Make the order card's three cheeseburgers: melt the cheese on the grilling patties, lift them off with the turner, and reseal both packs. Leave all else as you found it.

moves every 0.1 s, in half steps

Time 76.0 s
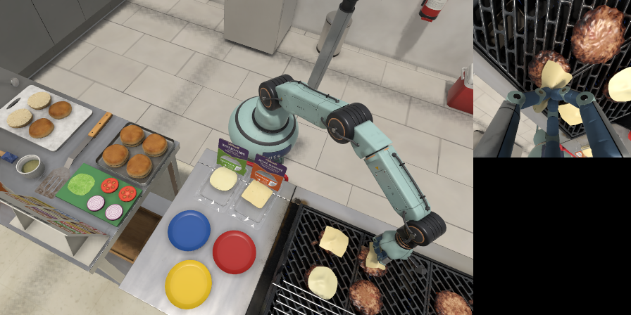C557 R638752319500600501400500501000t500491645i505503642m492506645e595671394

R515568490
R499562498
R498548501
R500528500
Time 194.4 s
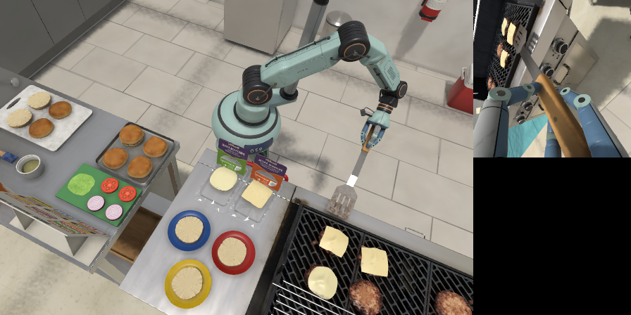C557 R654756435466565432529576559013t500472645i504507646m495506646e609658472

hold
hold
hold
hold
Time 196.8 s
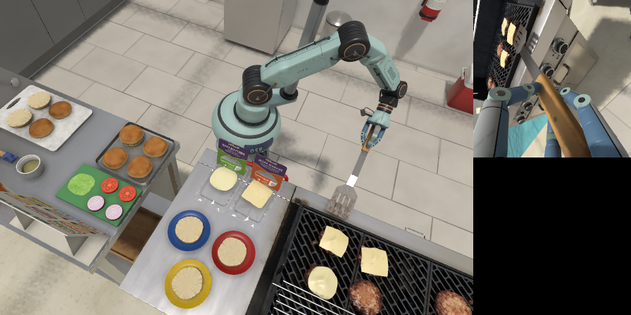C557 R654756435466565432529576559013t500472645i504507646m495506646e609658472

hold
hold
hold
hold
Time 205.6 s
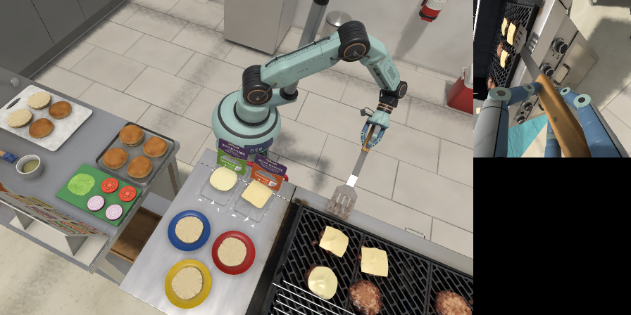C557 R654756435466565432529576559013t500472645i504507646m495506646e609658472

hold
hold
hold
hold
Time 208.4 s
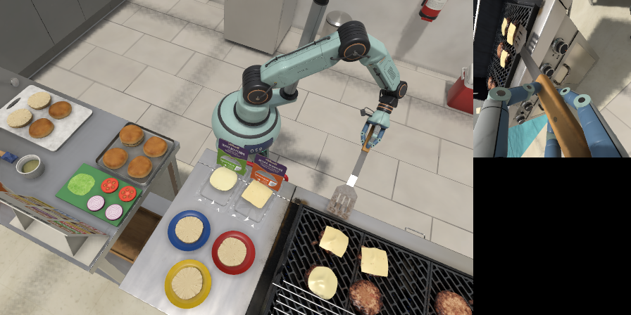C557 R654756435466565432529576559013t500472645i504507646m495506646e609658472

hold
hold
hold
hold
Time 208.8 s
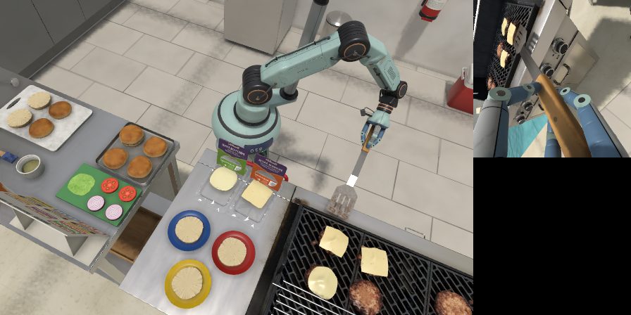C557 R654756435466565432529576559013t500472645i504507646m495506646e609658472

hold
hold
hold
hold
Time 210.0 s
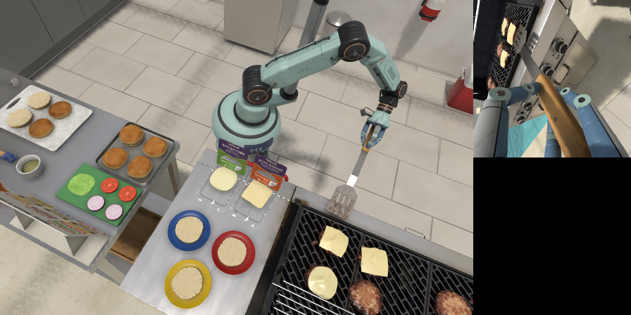C557 R654756435466565432529576559013t500472645i504507646m495506646e609658472

hold
hold
hold
hold
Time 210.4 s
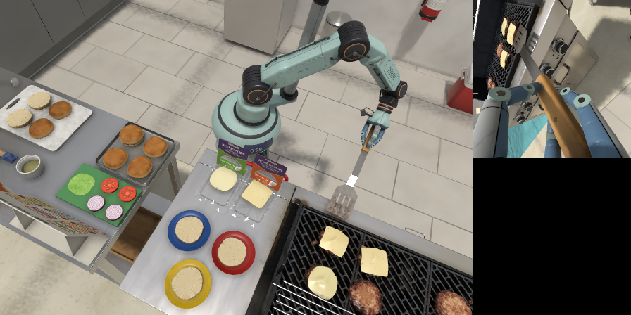C557 R654756435466565432529576559013t500472645i504507646m495506646e609658472

hold
hold
hold
hold
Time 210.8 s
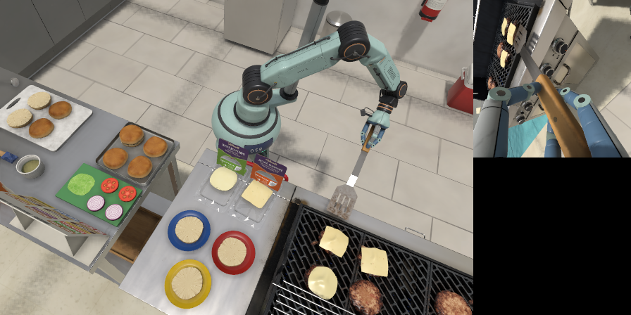C557 R654756435466565432529576559013t500472645i504507646m495506646e609658472

hold
hold
hold
hold
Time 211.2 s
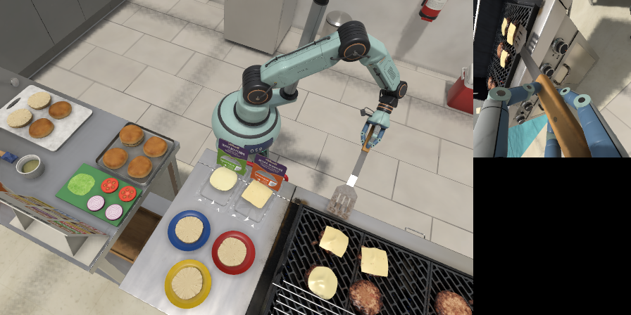C557 R654756435466565432529576559013t500472645i504507646m495506646e609658472

hold
hold
hold
hold
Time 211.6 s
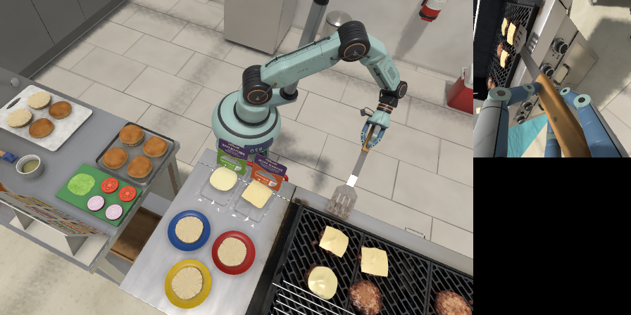C557 R654756435466565432529576559013t500472645i504507646m495506646e609658472

hold
hold
hold
hold
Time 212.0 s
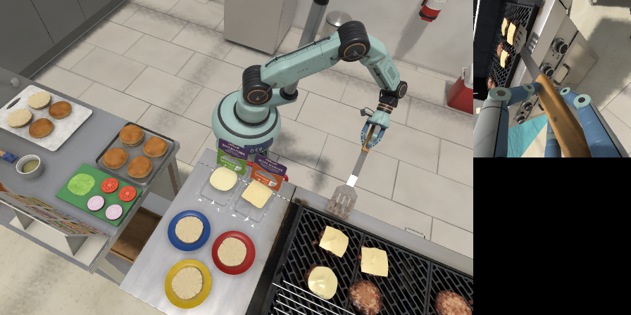C557 R654756435466565432529576559013t500472645i504507646m495506646e609658472

hold
hold
hold
hold
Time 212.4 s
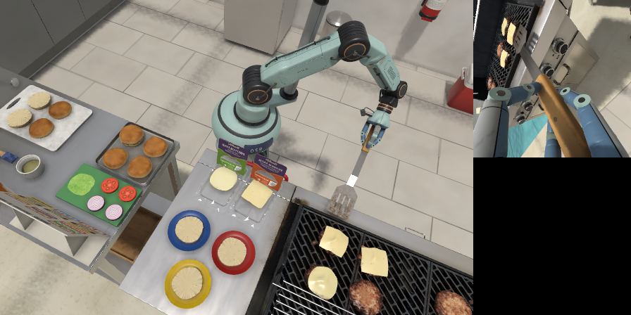C557 R654756435466565432529576559013t500472645i504507646m495506646e609658472

hold
Rm541478452
hold
hold
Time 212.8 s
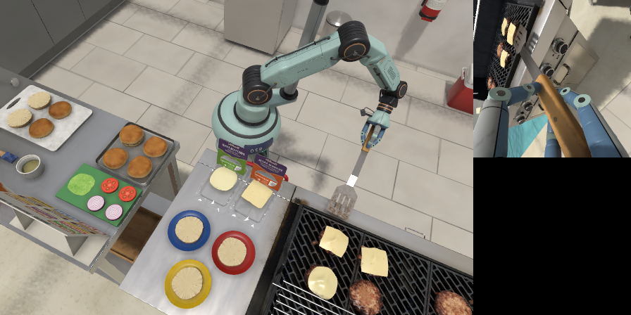C557 R654756435466565432529576559013t500472645i504507646m495506646e609658472

hold
hold
hold
hold
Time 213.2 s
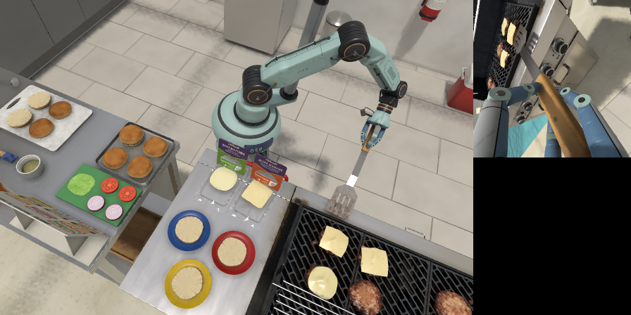C557 R654756435466565432529576559013t500472645i504507646m495506646e609658472

hold
hold
hold
hold
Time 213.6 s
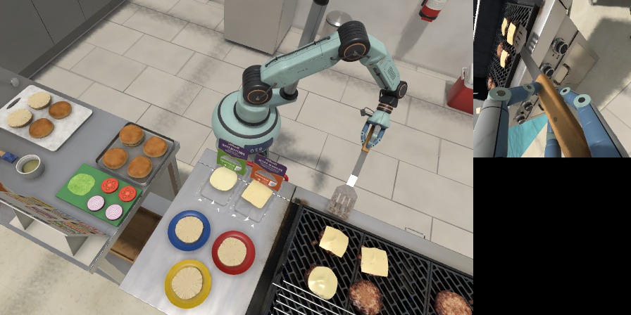C557 R654756435466565432529576559013t500472645i504507646m495506646e609658472

hold
hold
hold
hold
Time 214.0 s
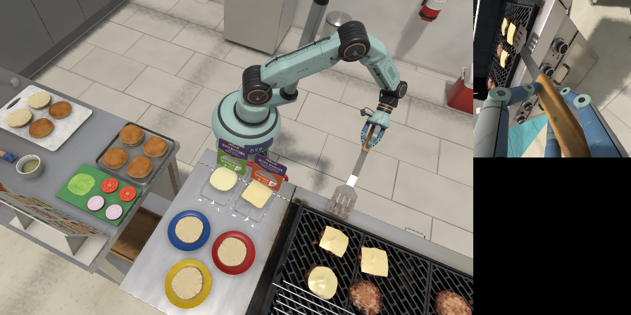C557 R654756435466565432529576559013t500472645i504507646m495506646e609658472

hold
hold
hold
hold
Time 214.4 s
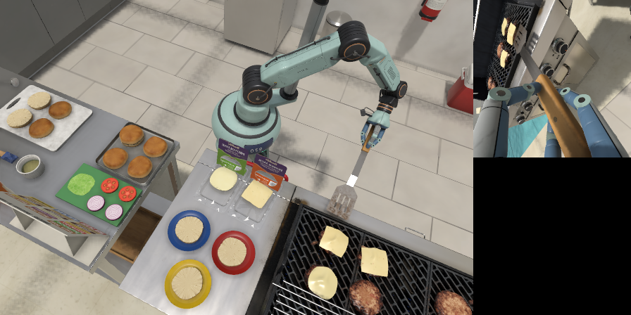C557 R654756435466565432529576559013t500472645i504507646m495506646e609658472

hold
hold
hold
hold
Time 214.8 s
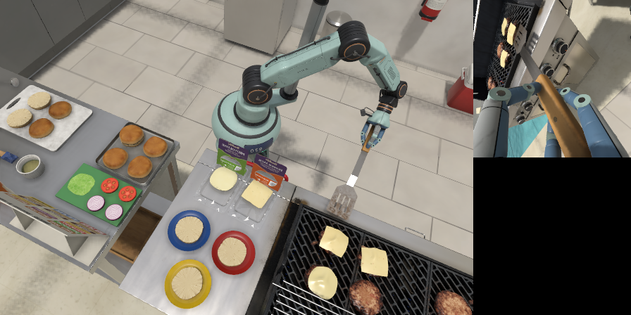C557 R654756435466565432529576559013t500472645i504507646m495506646e609658472

hold
hold
hold
hold
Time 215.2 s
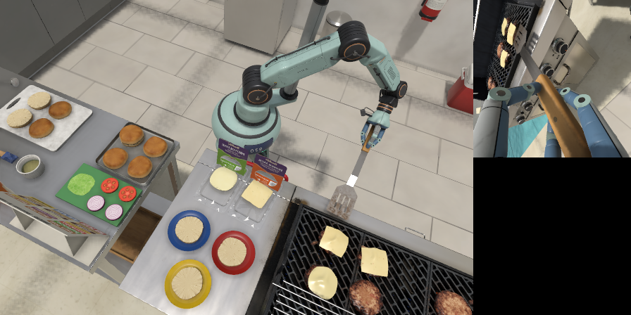C557 R654756435466565432529576559013t500472645i504507646m495506646e609658472

hold
hold
hold
hold
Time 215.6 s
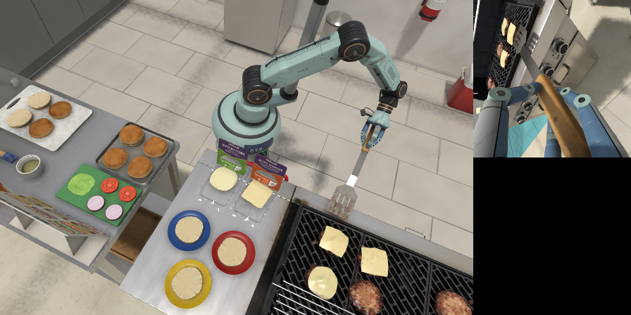C557 R654756435466565432529576559013t500472645i504507646m495506646e609658472

hold
hold
hold
hold
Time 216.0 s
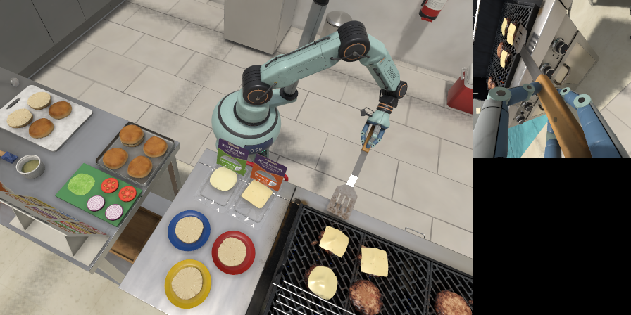C557 R654756435466565432529576559013t500472645i504507646m495506646e609658472

hold
hold
hold
hold
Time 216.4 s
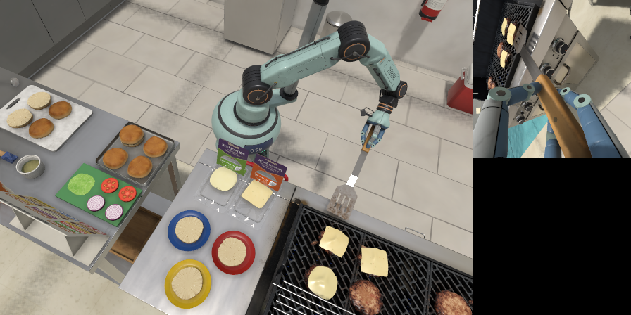C557 R654756435466565432529576559013t500472645i504507646m495506646e609658472

hold
hold
hold
hold
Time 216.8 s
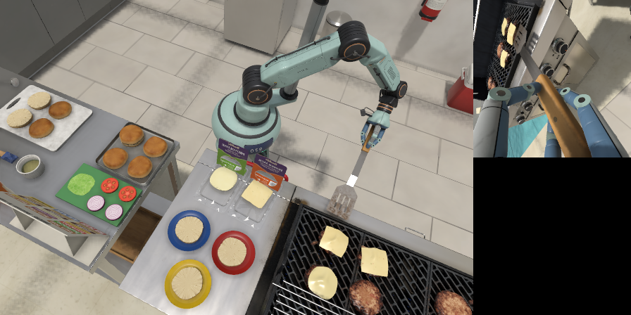C557 R654756435466565432529576559013t500472645i504507646m495506646e609658472

hold
hold
hold
hold
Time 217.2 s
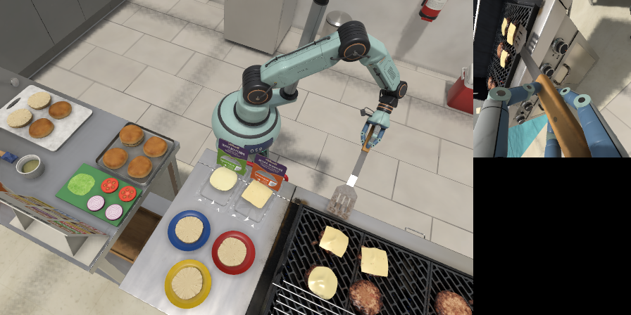C557 R654756435466565432529576559013t500472645i504507646m495506646e609658472

hold
hold
hold
hold
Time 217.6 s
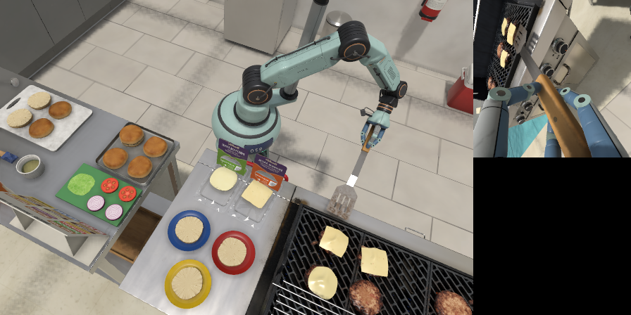C557 R654756435466565432529576559013t500472645i504507646m495506646e609658472

hold
hold
hold
hold
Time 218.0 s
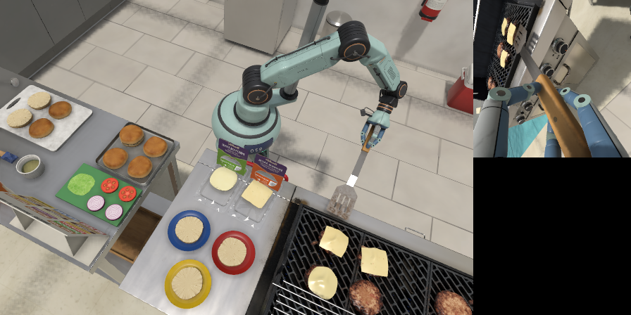C557 R654756435466565432529576559013t500472645i504507646m495506646e609658472

hold
hold
hold
hold
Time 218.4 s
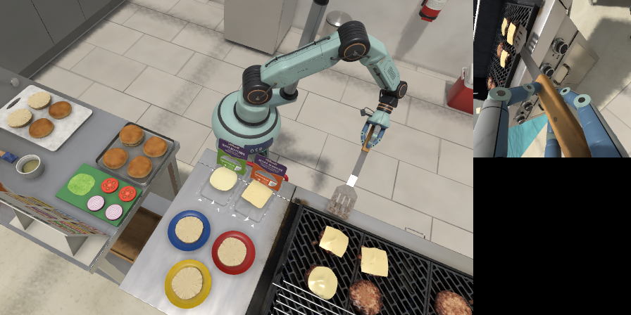C557 R654756435466565432529576559013t500472645i504507646m495506646e609658472

hold
hold
hold
hold
